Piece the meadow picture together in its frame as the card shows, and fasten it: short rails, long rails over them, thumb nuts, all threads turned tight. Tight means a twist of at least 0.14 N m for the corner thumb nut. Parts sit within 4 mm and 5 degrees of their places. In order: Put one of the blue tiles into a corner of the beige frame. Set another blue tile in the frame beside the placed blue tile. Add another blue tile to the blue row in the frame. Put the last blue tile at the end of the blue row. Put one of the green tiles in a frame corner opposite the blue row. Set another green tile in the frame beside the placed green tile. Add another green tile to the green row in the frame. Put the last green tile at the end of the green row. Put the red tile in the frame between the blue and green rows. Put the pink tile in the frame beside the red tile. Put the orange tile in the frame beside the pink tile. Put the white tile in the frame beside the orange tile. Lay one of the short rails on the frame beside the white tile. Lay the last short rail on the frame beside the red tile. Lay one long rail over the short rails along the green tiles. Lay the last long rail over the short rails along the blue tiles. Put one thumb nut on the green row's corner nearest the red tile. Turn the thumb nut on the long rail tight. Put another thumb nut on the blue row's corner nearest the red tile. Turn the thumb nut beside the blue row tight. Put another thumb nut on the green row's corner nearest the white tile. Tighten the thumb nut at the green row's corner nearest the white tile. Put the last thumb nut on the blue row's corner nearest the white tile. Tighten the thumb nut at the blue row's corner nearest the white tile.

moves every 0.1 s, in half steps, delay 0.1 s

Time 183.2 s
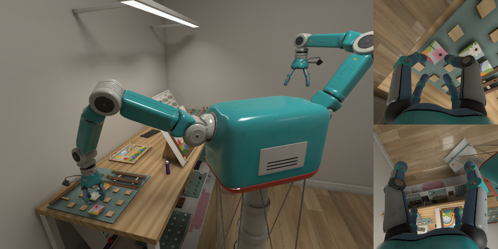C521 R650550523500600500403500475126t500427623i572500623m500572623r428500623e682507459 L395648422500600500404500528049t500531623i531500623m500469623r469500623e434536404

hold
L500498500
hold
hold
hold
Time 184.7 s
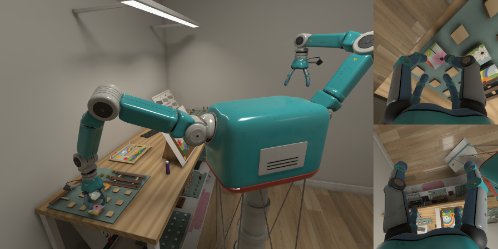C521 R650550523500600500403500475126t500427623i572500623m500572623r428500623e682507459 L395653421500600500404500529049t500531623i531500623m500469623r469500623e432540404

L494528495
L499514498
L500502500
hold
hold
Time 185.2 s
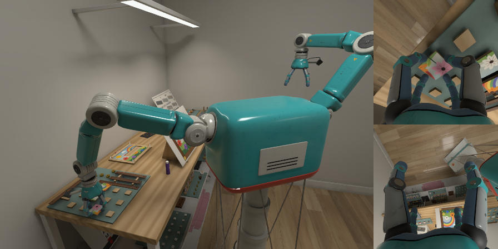C521 R650550523500600500403500475126t500427623i572500623m500572623r428500623e682507459 L393659421500600500405500530049t500531623i531500623m500469623r469500623e430545404

Lt500496500i495500500m500504500r505500500
Lt500495500m500505500
Lt500495500i494500500r505500500
Lt500498499i495500498m500504499r505500498
Lt500495498i490500497m500509497r510500497
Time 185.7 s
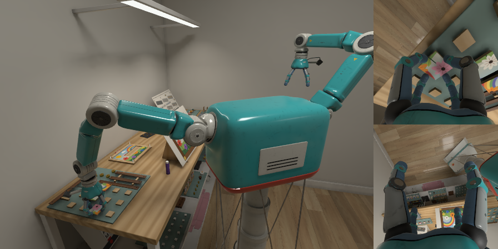C521 R650550523500600500403500475126t500427623i572500623m500572623r428500623e682507459 L393659421500600500405500530045t500529624i530500624m500470624r470500624e430545404

hold
Lt500494498i491500497m500509497r509500497
Lt500495498i491500497m500508497r509500497
Lm500509497
Lt500497499
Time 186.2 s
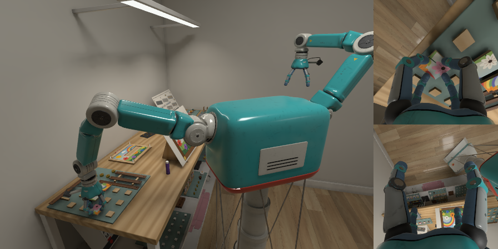C521 R650550523500600500403500475126t500427623i572500623m500572623r428500623e682507459 L393659421500600500405500530037t500524622i526500623m500473622r474500622e430545404

hold
L499500498
L500484500
L500464500
L501442502
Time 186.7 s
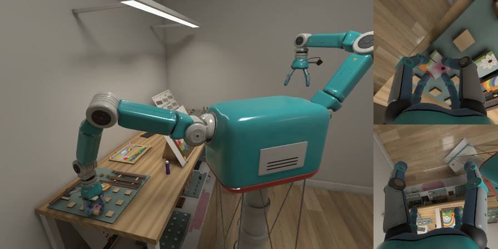C521 R650550523500600500403500475126t500427623i572500623m500572623r428500623e682507459 L393658421500600500405500530037t500524622i526500623m500473622r474500622e431544404

L502426506
L500414515
L501416525e529452498
L500442537
L500470544
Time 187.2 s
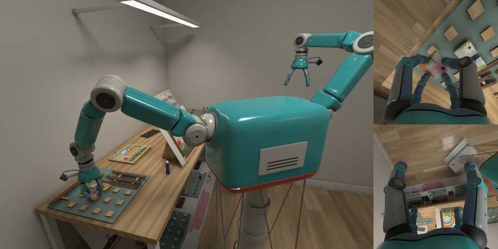C521 R650550523500600500403500475126t500427623i572500623m500572623r428500623e682507459 L393639424500600500405500530037t500524622i526500623m500473622r474500622e437531404

L500488527
hold
L500498500
L500498500
B500500499
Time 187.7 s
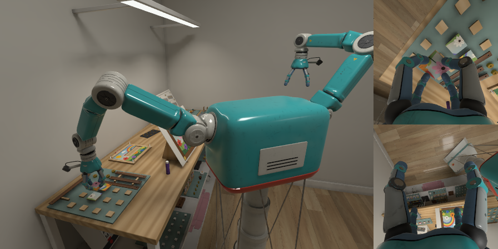C521 R650550523500600500403500475126t500427623i572500623m500572623r428500623e682507459 L393635430500600500405500530037t500524622i526500623m500473622r474500622e438530405

B504500489
B509500474
R501500504 B512500463
L500498506 B512500463
B507500475
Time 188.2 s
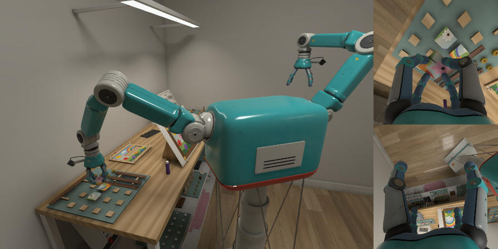C521 R654550522500600500402500480126t500427623i572500623m500572623r428500623e683507456 L393635443500600500406500535037t500524622i526500623m500473622r474500622e436530415

B509499486
L501498491 B521498486
R500498504 B531498480
R500502520 L500498515 B532498481
R498500510 L498498505 B524499485
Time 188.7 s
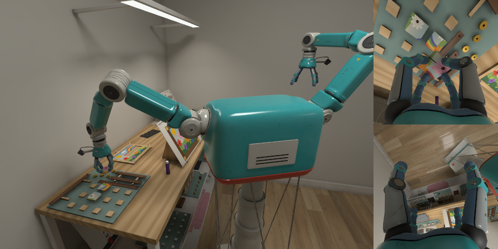C521 R659549524500600501401500488126t500427623i572500623m500572623r428500623e683507457 L393635465500600500409500542037t500524622i526500623m500473622r474500622e433530435

hold
hold
hold
hold
L500500509
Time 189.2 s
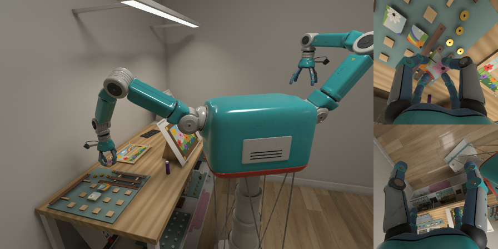C521 R660549527500600501400500491126t500427623i572500623m500572623r428500623e682507459 L392635476500600500410500544037t500524622i526500623m500473622r474500622e432530445

hold
hold
hold
hold
hold
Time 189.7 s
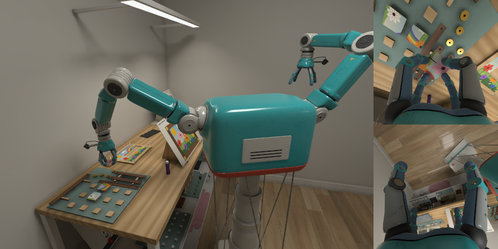C521 R660549528500600501400500491126t500427623i572500623m500572623r428500623e682507460 L392635476500600500410500544037t500524622i526500623m500473622r474500622e432530445

L500498515 B500500500
L502498532500498500500
L502498552500492500500
L503498569500482500500
L503500582499466498500
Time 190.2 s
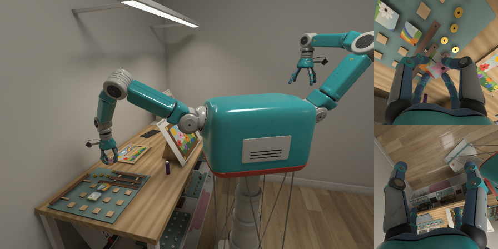C521 R660549528500600500400500490126t500427623i572500623m500572623r428500623e682507460 L392635483500600500409500542037t500524622i526500623m500473622r474500622e431532446

L505500590499450498500
L504500593499438498500
L502498594497428499500
L501498597497422499500e467624524
L502498594497418499500e481610549
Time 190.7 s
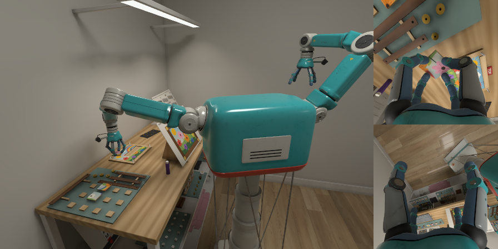C521 R660550528500600500400500490126t500427623i572500623m500572623r428500623e682507460 L394635507503600499400502495037t500524622i526500623m500474622r474500622e422552448

L505498595495418498500e494590573
L505500595495418498500
L503508596496422500500
L503518591496428500500m500506498
L504536580496436500500
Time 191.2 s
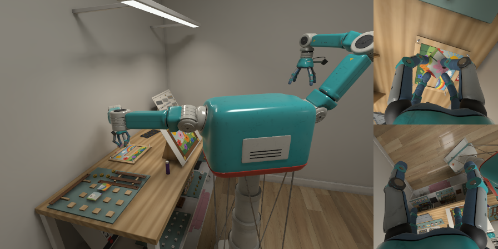C521 R660550529500600500400500490126t500427623i572500623m500572623r428500623e682507460 L394636533506600498431503428031t500521621i526500623m500477622r474500623e421576468

L504554566496446500500
L502564543496460500500
L499564522498476501500
L499552507501488502500
L500536500
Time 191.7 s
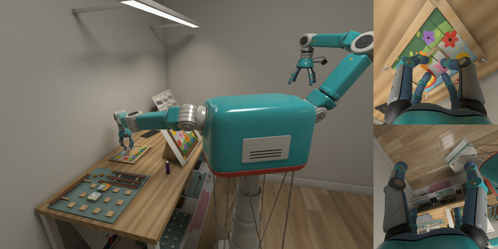C521 R660550529500600500400500490126t500427623i572500623m500572623r428500623e682507460 L395651548509600496468499405030t500521621i526500623m500477621r474500623e431587491

L499518498
hold
L499498498
hold
hold
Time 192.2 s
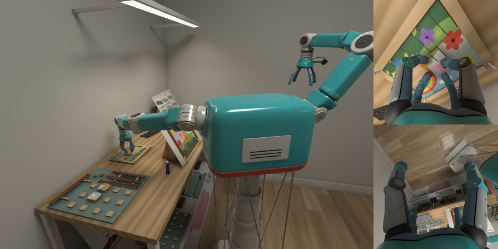C521 R660550529500600500400500490126t500427623i572500623m500572623r428500623e682507460 L395656549508600497469500405030t500521621i526500623m500477621r474500623e433589492

hold
hold
hold
hold
hold
hold
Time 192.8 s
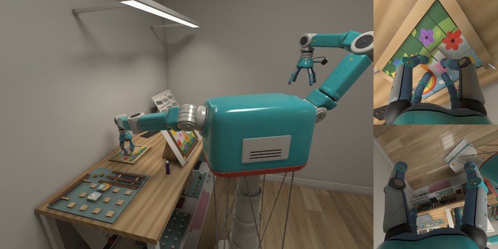C521 R660550529500600500400500490126t500427623i572500623m500572623r428500623e682507460 L395656549508600497469500405030t500521621i526500623m500477621r474500623e433589492

L502498499
L504504505494502501500
L508510507490504502500
L508512507492504502500
L503512501
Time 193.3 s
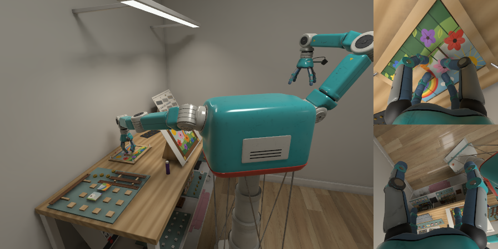C521 R660550529500600500400500490126t500427623i572500623m500572623r428500623e682507460 L396657550507599493468495405030t500521621i526500623m500477621r474500623e436590497

L499508498
L498504496
L499500498
L496500497501500502500
L495500498503500505500
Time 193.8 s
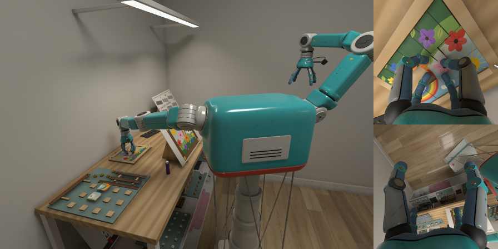C521 R660550529500600500400500490126t500427623i572500623m500572623r428500623e682507460 L396660550507599492467494406030t500521621i526500623m500477621r474500623e440590501

L498500496504500509500
L501498497505500511500
L503500496504500509500
L504500498503500505500
hold
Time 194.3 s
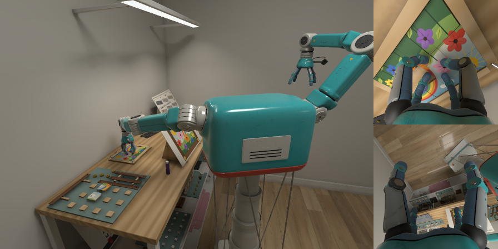C521 R660550529500600500400500490126t500427623i572500623m500572623r428500623e682507460 L396660549499600495468495406030t500521621i527500623m500477621r474500622e433591491

hold
hold
Lm500504499r508500497
Lt500504501i496500498m500499500r504500499
Lt500508502i502500500m500494501r498500500
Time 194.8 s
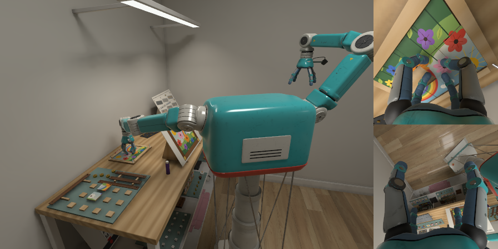C521 R660550529500600500400500490126t500427623i572500623m500572623r428500623e682507460 L396660549499600495468495406030t500521621i527500623m500477621r474500622e432591490

Lt500510502i504500500m500492501r495500500
Li505500501m500492502r494500501
Lm500495501r496500501
hold
hold
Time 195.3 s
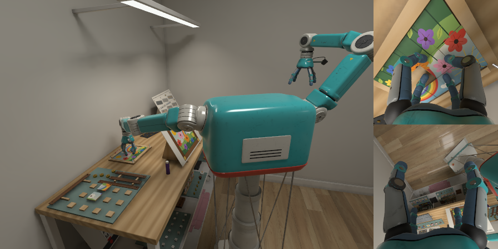C521 R660550529500600500400500490126t500427623i572500623m500572623r428500623e682507460 L396660549499600495468495406048t500531623i531500623m500469623r469500623e432591490

L499472498
L498446496
L498418486
L499402470
L495408436
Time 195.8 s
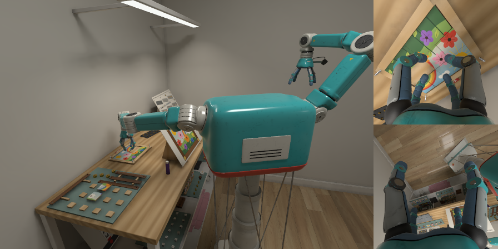C521 R660550529500600500400500490126t500427623i572500623m500572623r428500623e682507460 L396648547499600495468495405049t500531623i531500623m500469623r469500623e429586486

L491430405502498499500
L488460384
L489482377
L492494374502498499500
L493496375
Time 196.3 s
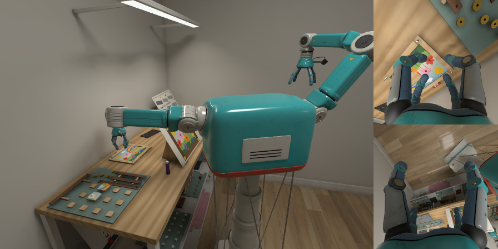C521 R660550528500600500400500490126t500427623i572500623m500572623r428500623e682507460 L393636520499600497469496405049t500531623i531500623m500469623r469500623e420568458

L493496375501500497500
L491496376501500497500
L488496375501498497500
L488498375504496498500
L486504376
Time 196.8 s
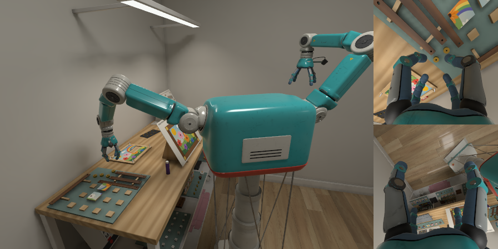C521 R660550529500600500400500490126t500427623i572500623m500572623r428500623e682507460 L390636486499600498470498405049t500531623i531500623m500469623r469500623e428536448

L488514380502498499500
L491542400
L494566426
L496568458
L499554483500500500500
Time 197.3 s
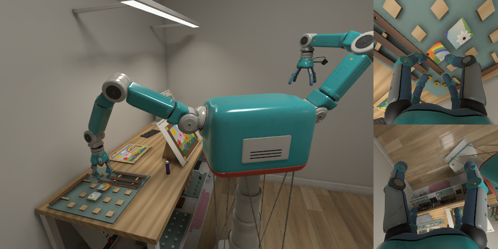C521 R660550528500600500400500490126t500427623i572500623m500572623r428500623e682507460 L388646460500600500472500404049t500531623i531500623m500469623r469500623e430534444

L500528496
L502508499
hold
hold
hold
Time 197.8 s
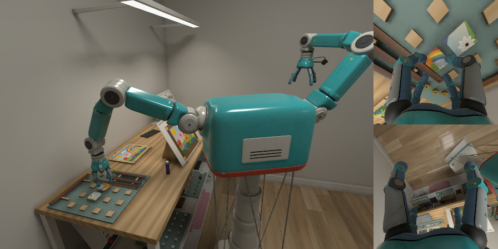C521 R660550528500600500400500491126t500427623i572500623m500572623r428500623e682507460 L388652459500600500472500404049t500531623i531500623m500469623r469500623e427539444

hold
hold
L497514499500502500500
L495530498
L495534498500502500500
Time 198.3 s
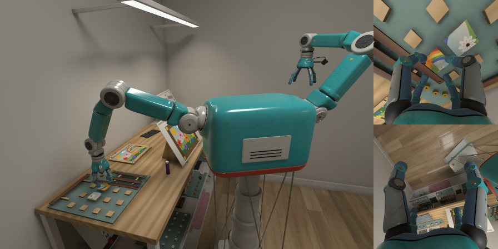C521 R660550528500600500400500490126t500427623i572500623m500572623r428500623e682507460 L388654459500600500471500404049t500531623i531500623m500469623r469500623e427540444

L497526499
L499514498
hold
hold
L502498499
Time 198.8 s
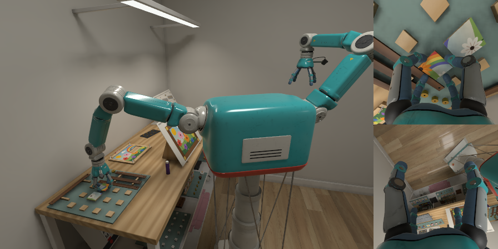C521 R660550528500600500400500491126t500427623i572500623m500572623r428500623e682507460 L387659459500600500470500405049t500531623i531500623m500469623r469500623e425545444

Lt500497500i495500500m500504500r505500500
Lt500491500i494500500m500505500r506500500
Lt500496500
Lt500501500i497500499m500501500r503500499
Lt500499499i493500497m500506498r507500497
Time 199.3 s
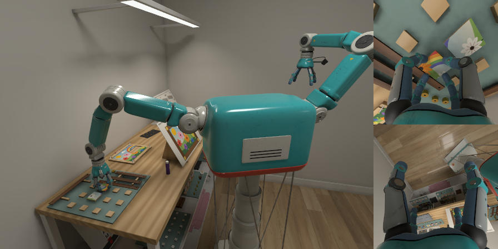C521 R660550528500600500400500491126t500427623i572500623m500572623r428500623e682507460 L387659459499600500470499405041t500526623i529500624m500471623r472500624e425545444

Lt500497498i490500496m500508497r509500496
Li491500497
Lt500495499i490500497m500508498r510500497
hold
hold
